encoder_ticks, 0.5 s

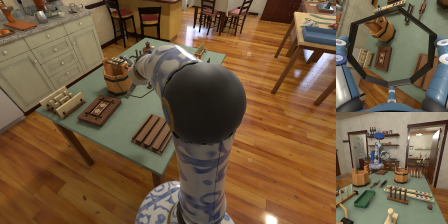R joints -37 4 -44 114 17 12 148, 611 -47 323, 77 -7 -63, -63 -24 -74, 142, tips 0 -95 138, 83 47 138, -83 47 137. Torso joints 505. Base. Camera 11 114 730, 61 -33 -72, -47 -88 0
1622,2097,1542,3349,2236,2189,3729,142,0,-95,138,83,47,138,-83,47,137,505,0,0,2048

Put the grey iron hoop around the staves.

1622,2096,1543,3349,2236,2190,3728,142,1,-59,149,45,20,149,-48,21,149,505,18,-99,2104
